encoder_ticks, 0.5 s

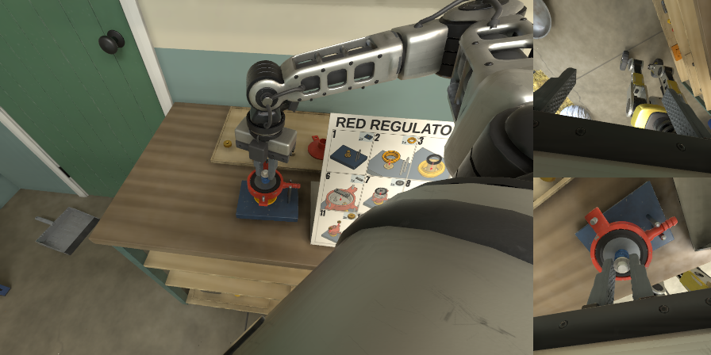R joints 83 67 -100 118 -101 76 -63, 369 -278 928, 0 0 -100, -90 -44 0, 19. L joints -3 124 36 118 -45 98 -137, 292 278 1247, 0 0 -100, 0 -100 0, 110. Torso joints 474. Base. Head -41 51. Camera 98 -49 1341, 48 -41 -77, -65 -76 0
2989,2811,910,3392,903,2918,1326,19,2012,3461,2461,3386,1538,3159,491,110,474,0,0,2048,1587,2626

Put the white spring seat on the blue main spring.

2989,2807,909,3389,903,2922,1328,45,2012,3462,2461,3385,1538,3159,491,110,474,0,0,2048,1587,2626
